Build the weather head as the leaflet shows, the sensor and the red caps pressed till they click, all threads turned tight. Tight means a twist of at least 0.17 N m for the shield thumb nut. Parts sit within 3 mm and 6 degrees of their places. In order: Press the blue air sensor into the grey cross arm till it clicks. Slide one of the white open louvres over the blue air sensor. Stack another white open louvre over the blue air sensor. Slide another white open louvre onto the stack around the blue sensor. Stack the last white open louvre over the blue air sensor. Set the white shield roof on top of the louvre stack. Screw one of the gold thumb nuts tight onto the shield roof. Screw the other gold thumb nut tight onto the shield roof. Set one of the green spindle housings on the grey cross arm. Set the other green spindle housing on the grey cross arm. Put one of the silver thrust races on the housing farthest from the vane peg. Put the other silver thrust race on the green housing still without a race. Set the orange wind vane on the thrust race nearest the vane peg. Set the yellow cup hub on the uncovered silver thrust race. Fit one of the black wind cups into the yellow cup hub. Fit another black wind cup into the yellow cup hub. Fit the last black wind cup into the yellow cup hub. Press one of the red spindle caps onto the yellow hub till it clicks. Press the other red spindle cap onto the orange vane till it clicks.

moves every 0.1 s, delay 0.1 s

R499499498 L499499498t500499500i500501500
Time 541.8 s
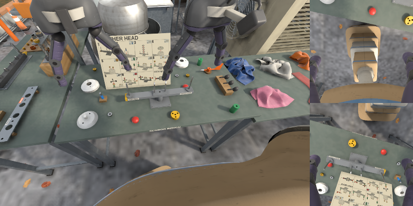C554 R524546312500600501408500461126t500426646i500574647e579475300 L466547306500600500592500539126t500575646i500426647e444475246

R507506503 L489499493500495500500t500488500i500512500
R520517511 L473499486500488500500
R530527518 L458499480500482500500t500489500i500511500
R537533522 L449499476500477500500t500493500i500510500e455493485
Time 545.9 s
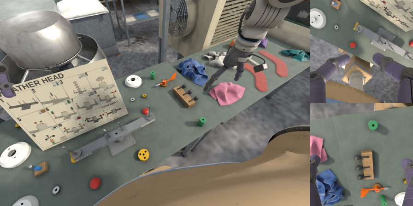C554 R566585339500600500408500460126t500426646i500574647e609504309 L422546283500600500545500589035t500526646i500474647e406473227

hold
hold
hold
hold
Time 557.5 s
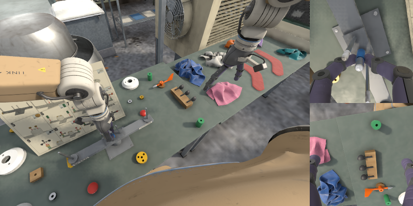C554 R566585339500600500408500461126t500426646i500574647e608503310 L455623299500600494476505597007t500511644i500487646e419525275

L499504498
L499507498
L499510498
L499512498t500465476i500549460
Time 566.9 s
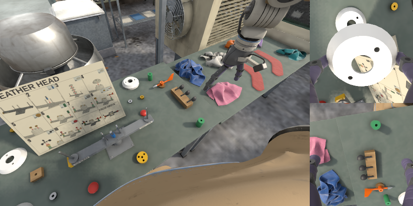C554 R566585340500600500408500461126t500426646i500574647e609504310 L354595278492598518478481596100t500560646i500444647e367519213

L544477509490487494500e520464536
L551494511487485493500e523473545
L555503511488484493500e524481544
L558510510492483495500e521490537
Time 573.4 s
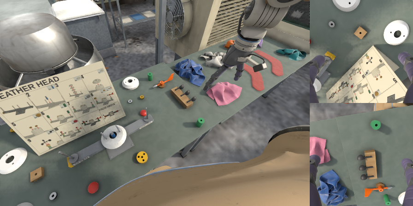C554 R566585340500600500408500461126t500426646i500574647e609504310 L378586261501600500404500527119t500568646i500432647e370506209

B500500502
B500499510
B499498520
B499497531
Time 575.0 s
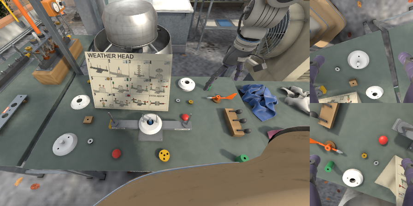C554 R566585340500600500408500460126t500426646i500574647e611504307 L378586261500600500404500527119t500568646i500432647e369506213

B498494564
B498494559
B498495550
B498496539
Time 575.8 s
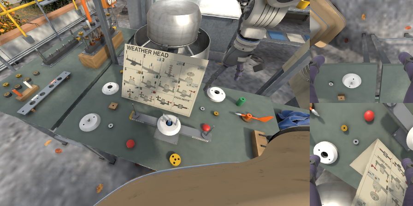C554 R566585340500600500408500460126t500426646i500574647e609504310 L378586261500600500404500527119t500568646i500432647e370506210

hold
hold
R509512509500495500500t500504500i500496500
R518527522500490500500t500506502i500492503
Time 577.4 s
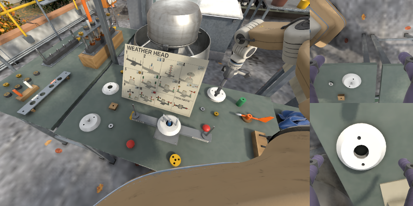C554 R594630377500600499442499419121t500431646i500568646e595537326 L378586261500600500404500527119t500568646i500432647e370506209

hold
R500498498
hold
hold
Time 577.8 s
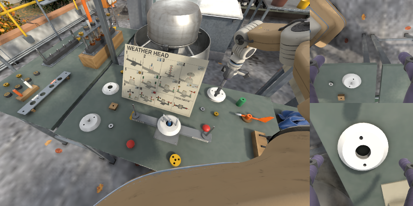C554 R594631377500600500442500419122t500431646i500569646e595538327 L378586261500600500404500527119t500568646i500432647e370506209

R499511497
R498524496
R498526496
R499522498
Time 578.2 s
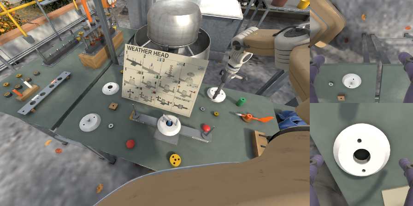C554 R594638377500600500442500418122t500431646i500569646e593542327 L378586261500600500404500527119t500568646i500432647e370506209

R500515499
R500510498
R500504498
hold
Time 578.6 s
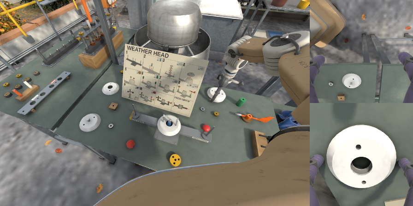C554 R594644377500600500442500419122t500431646i500569646e590547327 L378586261500600500404500527119t500568646i500432647e370506209

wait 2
Rt500512500i500488500
hold
Rt500511500i500488500
Ri500501500
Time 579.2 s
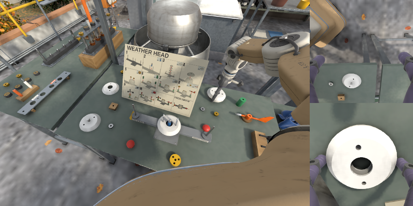C554 R594645377500600500442500419104t500440646i500561647e590548327 L378586261500600500404500527119t500568646i500432647e370506209

Rt500497501i500495501
Rt500500502i500489502
Rt500503502i500483502
Rt500507501i500488501
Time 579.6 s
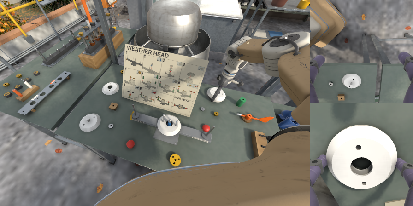C554 R594645377500600500442500419103t500439647i500558647e590548327 L378586261500600500404500527119t500568646i500432647e370506209

R500497498t500512500i500487500
R500495498i500488500
R500489498
R499480498t500509501i500486501
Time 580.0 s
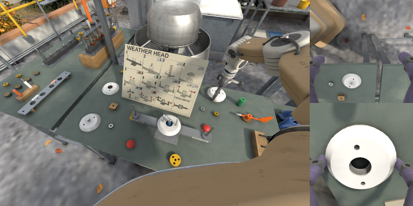C554 R594644377500600500442500419100t500440647i500556647e591547327 L378586261500600500404500527119t500568646i500432647e370506209

R497468495502500501500
R492455491504500502500
R488445487507500503500
R485440485508499504500
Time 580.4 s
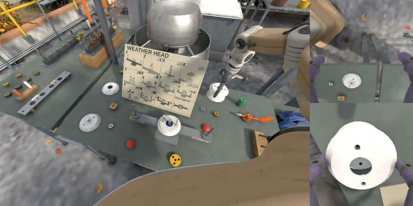C554 R592631375499600503442502419100t500440646i500557647e601538324 L378586261500600500404500527119t500568646i500432647e370506209

R484439485509499504500
R484440486509499504500e523480477
R483438486509499504500e519478478
R483439485508499504500e514479481
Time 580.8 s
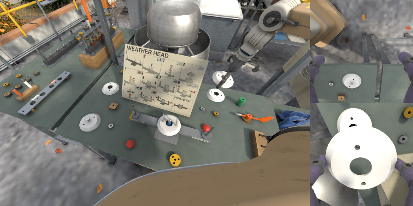C554 R586605371493598518443511419100t500440646i500557647e616528312 L378586261500600500404500527119t500568646i500432647e370506209

R483440485508499504500e510481484
R482442484507499504500e505476486
R477452481501499501500e494465494
R470472476492498497500e476458509
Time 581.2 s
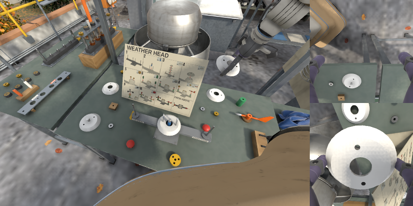C554 R579580365487594531443519420100t500440646i500557647e622520304 L378586261500600500404500527119t500568646i500432647e370506209

R464489474485498493500e463457519
R463498474482498492500e454460522
R461503472482498493500e453468520
R456507467485498495500e456475516
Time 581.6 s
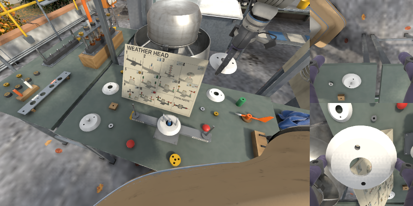C554 R565574354495599515447510416100t500440646i500557647e609503309 L378586261500600500404500527119t500568646i500432647e370506210

R454515463490497497500e462486515
R455526463494497499500
R458533466497498500500
R459537467499498501500
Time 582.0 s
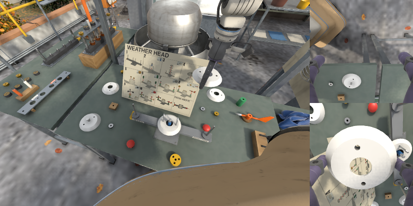C554 R547580340501600501450502413100t500440646i500557647e594496316 L378586261500600500404500527119t500568646i500432647e371506209

R459537468499498501500
R458537467499497501500
R462533469
R467530472499498501500
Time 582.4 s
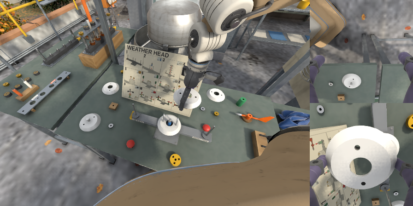C554 R530596326501600501453501412100t500440646i500557647e578501324 L378585261500600500404500527119t500568646i500432647e371506209

R476522479
R484515485
R490509490
R496504495500499501500
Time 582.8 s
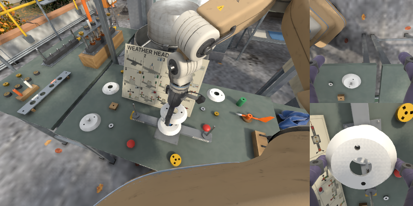C554 R519607317501600500455501411100t500440646i500557647e563508328 L378586261500600500404500527119t500568646i500432647e371506209

hold
R502499499
hold
hold
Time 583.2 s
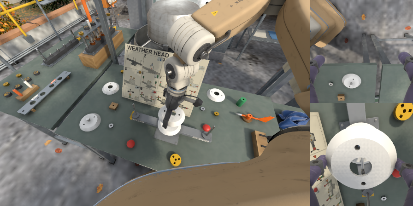C554 R517608316500600500456500410100t500440646i500557647e561509328 L378586261500600500404500527119t500568646i500432647e371506209

hold
R503499500
hold
hold
R502499500
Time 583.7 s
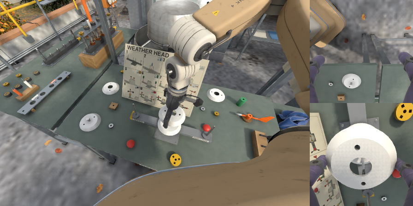C554 R518608316500600500456500410100t500440646i500557647e562509328 L378586261500600500404500527119t500568646i500432647e371506209

hold
hold
R500501499
R499503499
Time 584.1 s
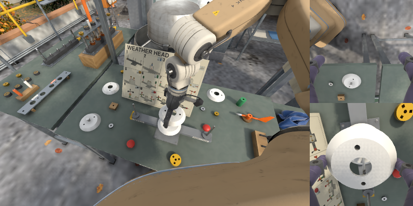C554 R518608316500600500456500410100t500440646i500557647e562509328 L378586261500600500404500527119t500568646i500432647e371506209

R499503499
R500503499
R501504499
R502506499
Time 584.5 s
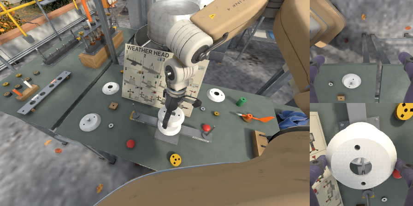C554 R517610316500600500456500410100t500440646i500557647e561510328 L378586261500600500404500527119t500568646i500432647e371506209

R502514499
R502523499e492515504
R502527499
R501527500
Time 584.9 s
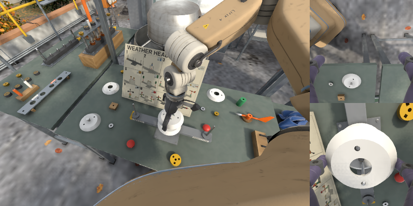C554 R517616316500600500456500410100t500440646i500557647e559514330 L378586261500600500404500527119t500568646i500432647e371506209

R501522500
R502516500
R502508500
hold
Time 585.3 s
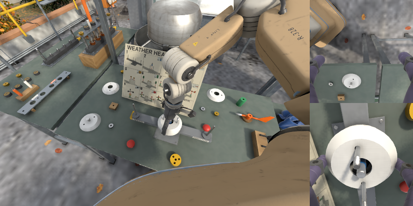C554 R517626316500600500456500410100t500440646i500557647e556522331 L378586261500600500404500527119t500568646i500432647e371506209

hold
R501498499t500507501i500488501
Rt500503501i500496501
R501498500t500499500i500501500
R501497500t500497500i500503500
R501496499t500495500i500504500
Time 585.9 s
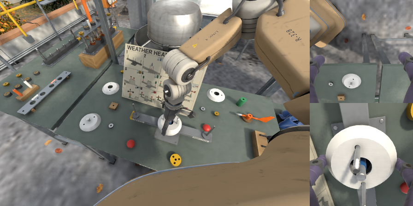C554 R517627316500600500456500410102t500439647i500558647e556522331 L378586261500600500404500527119t500568646i500432647e371506209

R502494499t500491499i500509500
R502483500t500495500
R504469501t500498500i500505500
R513455507
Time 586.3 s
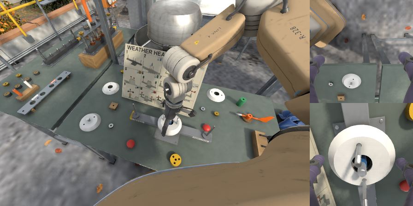C554 R517623316500600500456500410118t500431646i500566647e557520331 L378586261500600500404500527119t500568646i500432647e371506209

R523447515t500501500e537461488
R530453519
R531465519
R526476517
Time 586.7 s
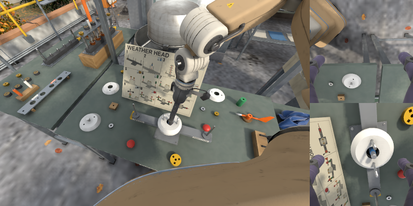C554 R525604322500600501456500410118t500432646i500568647e572506327 L378585261500600500404500527119t500568646i500432647e371506209

R518486512
R510493506
hold
hold
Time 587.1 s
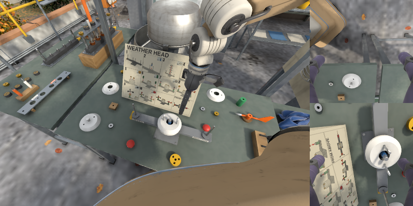C554 R533597328500600500456500410118t500432646i500567647e581503324 L378585261500600500404500527119t500568646i500432647e370506209

hold
hold
R513489507t500505500i500494500
R525480516t500511500i500488500
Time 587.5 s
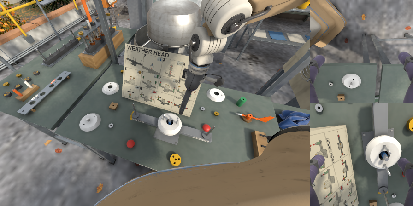C554 R533597328500600500456500410118t500432646i500567647e581503324 L378585261500600500404500527119t500568646i500432647e371506209

R531476521t500511500i500488500
R533475522t500508500i500489500e523492486
R533474522t500505500i500488500e520492486
R532476521t500504500i500488500e516495489
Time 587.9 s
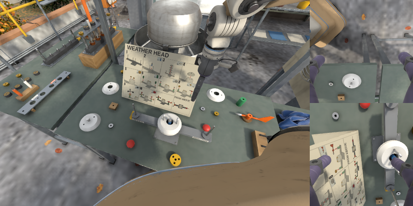C554 R544587336500600500456500410095t500444646i500555647e593500318 L378585261500600500404500527119t500568646i500432647e370506209

R532489521t500505500i500488500e513500493
R531506521t500507500i500488500
R528521519t500508500i500488500
R526531517t500509500i500488500
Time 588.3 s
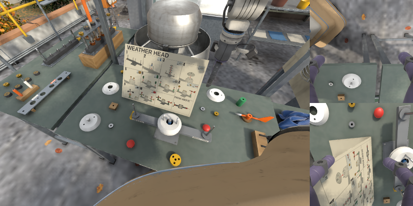C554 R557583346500600500456499410075t500450646i500541647e600501315 L378586261500600500404500527119t500568646i500432647e370506209

R524535515501500500500t500508500i500494500
R523536515t500508500i500495500e507524507
R524536515t500511500i500496500e507530508
R524536515t500511500e506530507
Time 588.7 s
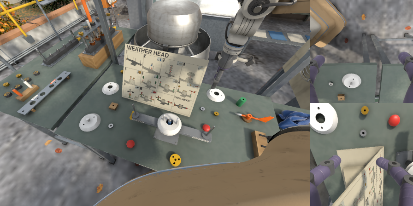C554 R568598354500600499456499410055t500460646i500531647e603510318 L378586261500600500404500527119t500568646i500432647e370506209

R524535515t500503499i500493499e503529507
R523535516t500504500i500499500e500527507
R524536516e500529506
R524535516t500503500e498528506
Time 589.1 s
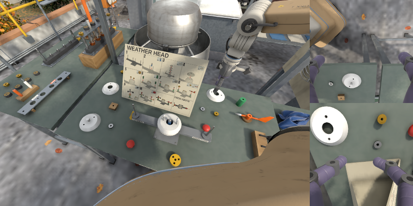C554 R578614361500600499456499410041t500468646i500526646e605522320 L378586261500600500404500527119t500568646i500432647e370506209

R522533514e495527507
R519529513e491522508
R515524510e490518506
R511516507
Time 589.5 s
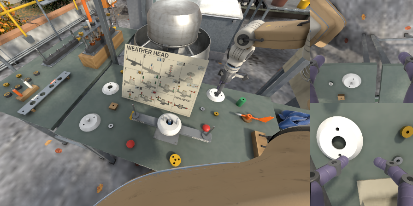C554 R587629368500600499456499410040t500471646i500528647e603534323 L378586261500600500404500527119t500568646i500432647e370506209

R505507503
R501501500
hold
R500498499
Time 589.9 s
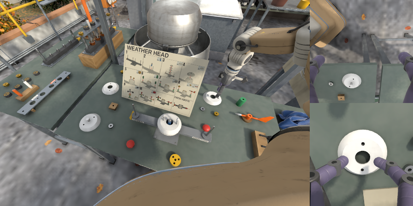C554 R590634370500600499456499410040t500471646i500528647e601537324 L378585261500600500404500527119t500568646i500432647e370506209

hold
R493501493
R485504485
R480508479500498500500
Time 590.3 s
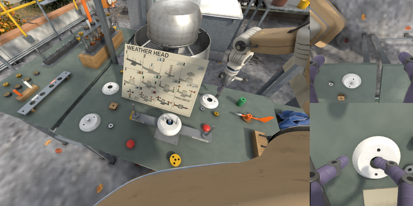C554 R589634369500600500455500410040t500471646i500528647e601537324 L378586261500600500404500527119t500568646i500432647e370506209

R478512478
R483514483
R490515489500499500500
R497513495
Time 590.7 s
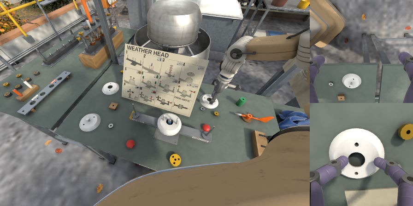C554 R581640362500600500457500410040t500471646i500528647e603539323 L378586261500600500404500527119t500568646i500432647e370506209

R499511497
R500512498
Rt500502501i500494499
Rt500504500i500489497
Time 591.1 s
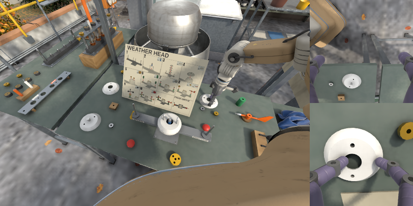C554 R580642362501600502457503410042t500471644i500530647e603540324 L378586262500600500404500527119t500568646i500432647e371506211

Ri500489498
hold
R500502496497497502500
R499491494497494502500
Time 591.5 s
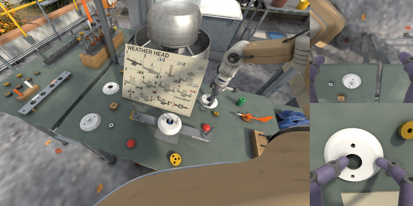C554 R580642362501600502458503410042t500472644i500531647e603540324 L378586262500600500404500527119t500568646i500432647e371506211

R497492493498491501500
R495502491499489500500t500497502i500505501
R495510492500491500500
R497508496500495501500t500497501
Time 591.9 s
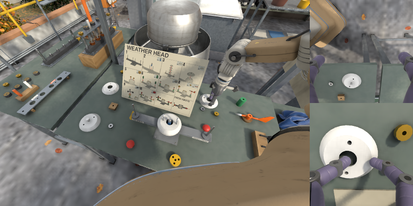C554 R579641359500600500469500405030t500474645i500521645e604539322 L378585261500600500404500527119t500568646i500432647e370506209

R500503498
R501500499500500500500
hold
hold
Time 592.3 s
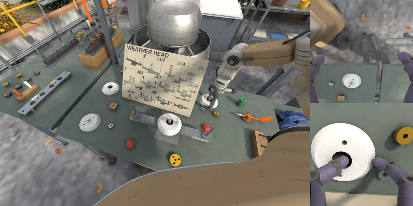C554 R578644358500600500473500404039t500472646i500527646e603541322 L378585261500600500404500527119t500568646i500432647e370506209

R500500499
R501502498
R501502498
hold
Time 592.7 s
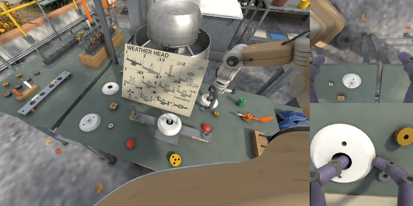C554 R578644358500600500473500404039t500472646i500527646e603541322 L378586261500600500404500527119t500568646i500432647e370506209

hold
Rt500512500i500489500
hold
Rt500512500i500488500
Rt500501499i500497499
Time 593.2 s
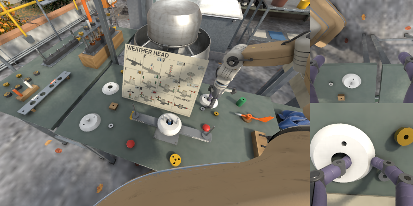C554 R578644358500600500473500404027t500479647i500523647e603541323 L378586261500600500404500527119t500568646i500432647e370506209

Rt500505497i500489496
Rt500510495i500482493
R501499499t500512495i500481493
R500496499t500512496i500484494
